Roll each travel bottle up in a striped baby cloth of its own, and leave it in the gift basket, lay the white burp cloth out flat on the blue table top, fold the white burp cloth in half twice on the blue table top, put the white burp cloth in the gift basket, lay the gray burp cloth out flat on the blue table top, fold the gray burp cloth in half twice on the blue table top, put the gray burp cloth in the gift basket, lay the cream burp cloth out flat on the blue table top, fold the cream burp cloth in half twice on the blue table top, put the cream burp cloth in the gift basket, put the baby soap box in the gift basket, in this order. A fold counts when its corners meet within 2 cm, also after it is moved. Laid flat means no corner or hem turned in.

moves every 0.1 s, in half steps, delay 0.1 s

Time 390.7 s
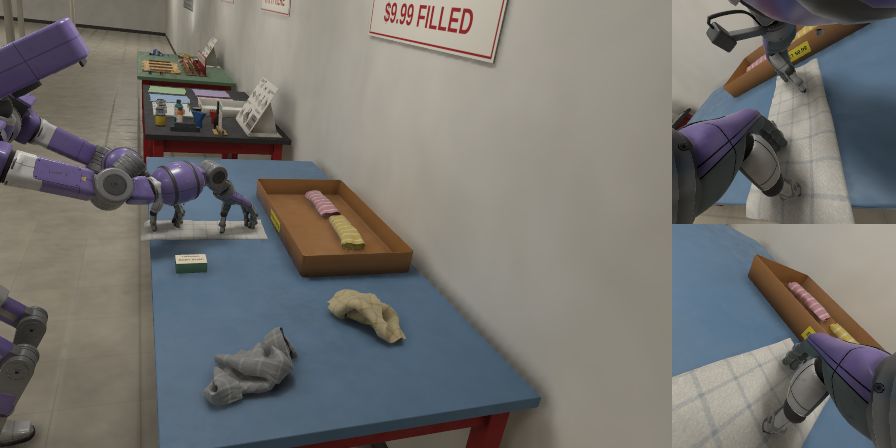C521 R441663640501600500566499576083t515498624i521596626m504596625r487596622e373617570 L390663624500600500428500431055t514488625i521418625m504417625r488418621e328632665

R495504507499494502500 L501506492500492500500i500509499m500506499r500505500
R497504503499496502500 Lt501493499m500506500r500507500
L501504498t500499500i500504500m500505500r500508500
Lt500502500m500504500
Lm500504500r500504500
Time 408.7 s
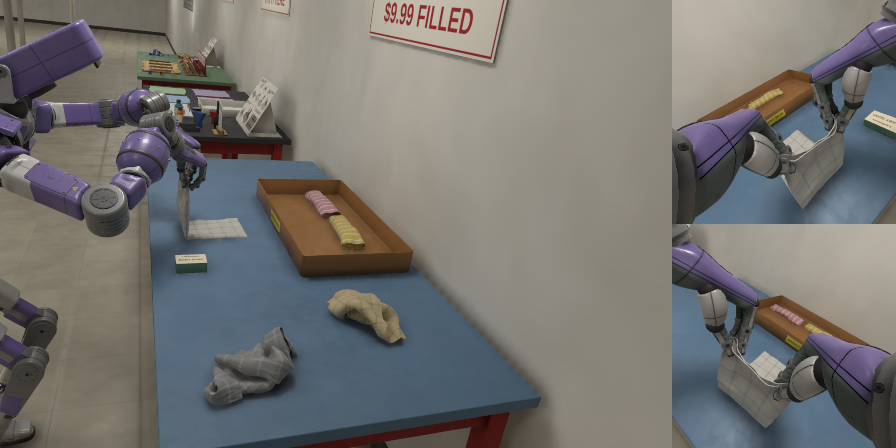C521 R410622616487597521580497560000t514536626i522549625m503552626r488547621e389613524 L401623639504597476400502492000t518462626i525449626m504454625r488454622e319599696

hold
hold
hold
hold
R503504503 L504502501
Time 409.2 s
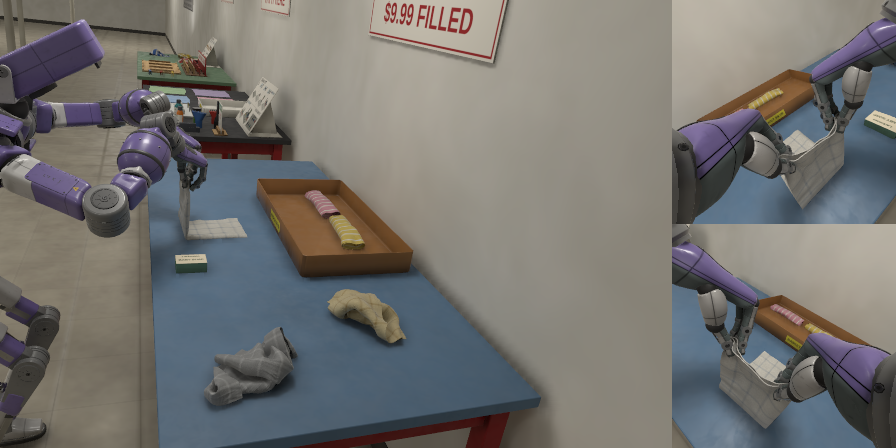C521 R410622616487597521580497560000t514536626i522549625m503552626r488547621e389613524 L401623640504597476400502492000t518462626i525449626m504454625r488454622e319599696

R507506505499498502500 L507506505499498502500
R512512509497498503500 L510512508
R517516513497498503500 L514516509500498504500
R520520516497498503500 L517520511500498504500
R522522517497498503500 L521522512500496504500
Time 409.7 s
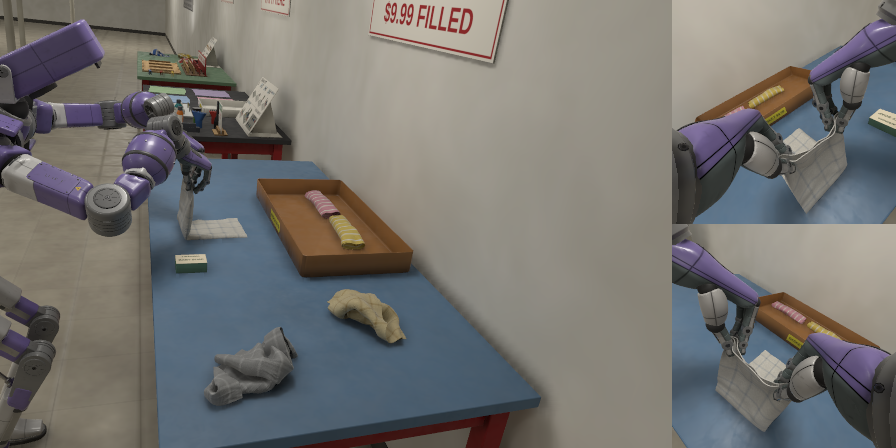C521 R413626618484597519579501561000t514536626i522549625m503552626r488547621e390614527 L404626641502597476400499490000t518462626i525449626m504454625r488454622e321600695

R524522515497498503500 L523524513500498504500
R524524515497498503500 L523524513500498504500
R525524514497498503500 L523524513
R525526514 L523524513499500502500
R525526514499500502500 L524526511499500502500
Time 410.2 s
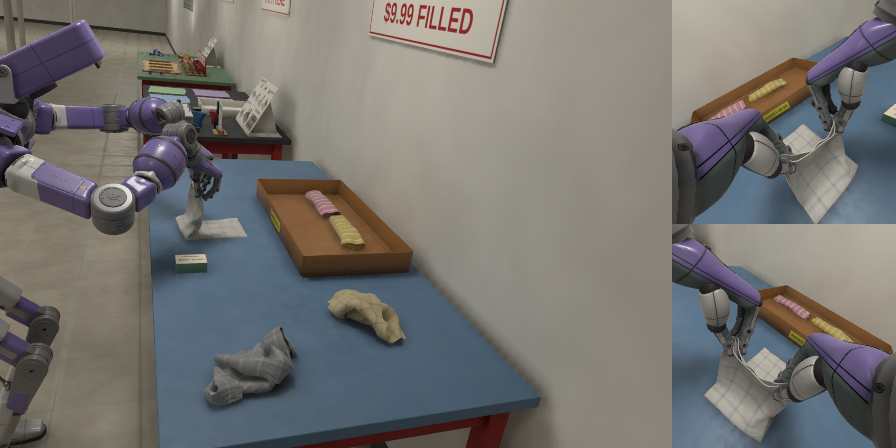C521 R419632622481597516578505562000t514536626i522549625m503552626r488547621e390615532 L410632645499597476401496489000t518462626i525449626m504454625r488454622e324602693

R524526511 L524526511499500502500
R524526511499500502500 L525526514499500502500
R522526510497500501500 L524524511501500503500
R522526510 L524526511501500503500
R524526511499500502500 L524526511
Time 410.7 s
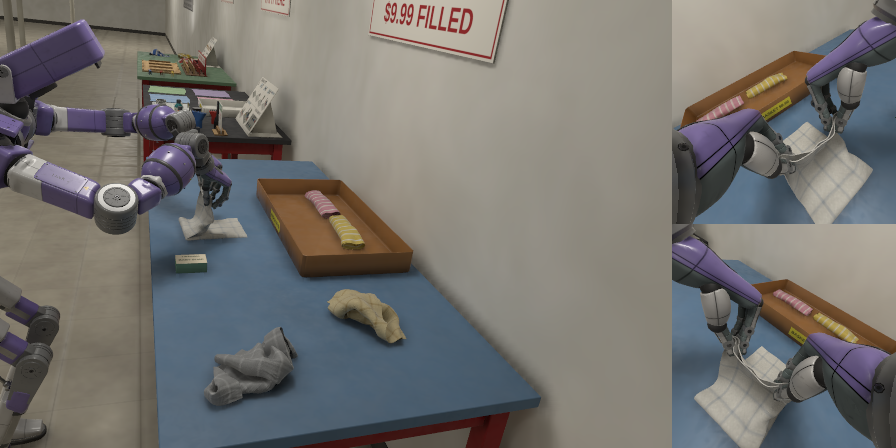C521 R425639625480597515578507562000t514536626i522549625m503552626r488547621e390616537 L416639648496597475401493489000t518462626i525449626m504454625r488454622e327605691

R523526513 L523526513499500502500
R523526513497502501500 L523526513
R524526511497502501500 L524526511499500502500
R524524511499500502500 L524526511501500503500
R524526511499500502500 L524526511501500503500
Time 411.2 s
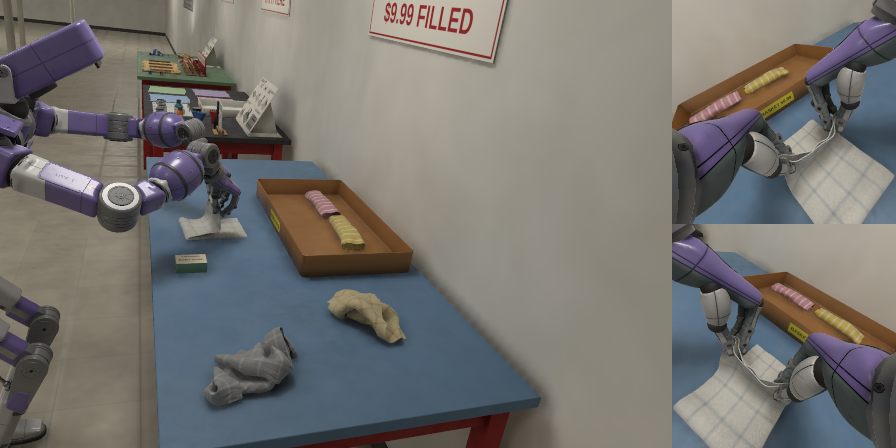C521 R432646628477596513578510562000t514536626i522549625m503552626r488547621e389617542 L423646651494597475401491489000t518462626i525449626m504454625r488454622e331607687

R524526511497500501500 L524526511499498502500
R524526509 L524526511499498502500e516500485
R524524509499500502500 L524524511499500502500
R522522508499500502500 L522520510499500502500
R518518509 L518520509
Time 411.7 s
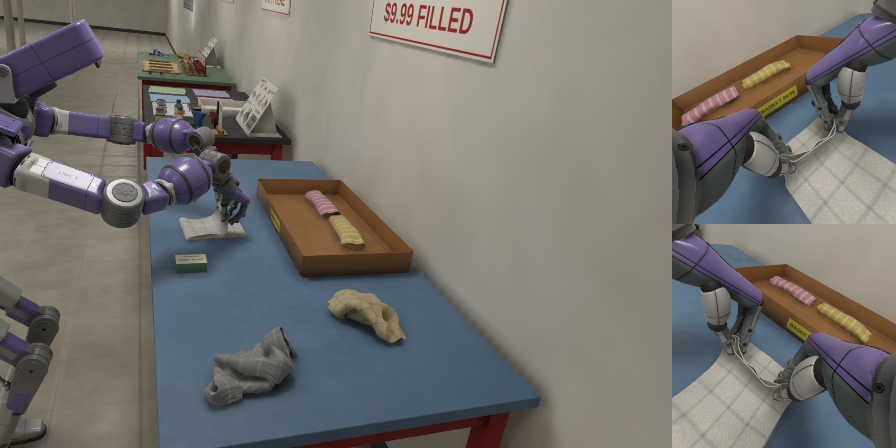C521 R438652630476596512578512562000t514536626i522549625m503552626r488547621e389617549 L428652654492596474401489489000t518462626i525449626m504454625r488454622e336608683

R512514507 L515514506
R509510503 L509510503502500501500
hold
R502502501 L502502501
hold
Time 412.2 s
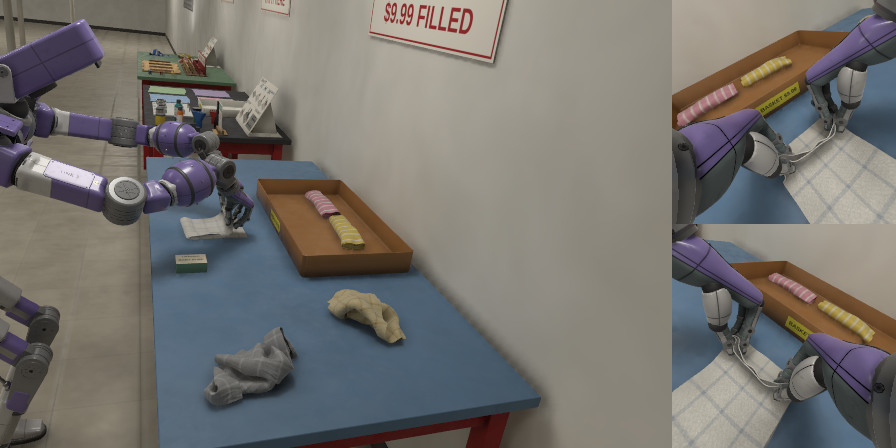C521 R440655631476596512578512562000t514536626i522549625m503552626r488547621e388617551 L431655655491596475401488489000t518462626i525449626m504454625r488454622e337609680

hold
R506506502496502500500 L504504501501500503500
R509510503493502502500 L509510503502498505500
R511514506493502502500 L511514504504498506500
R511514504493502502500 L511514504504498506500
R511514504494502500500 L509514503504498506500
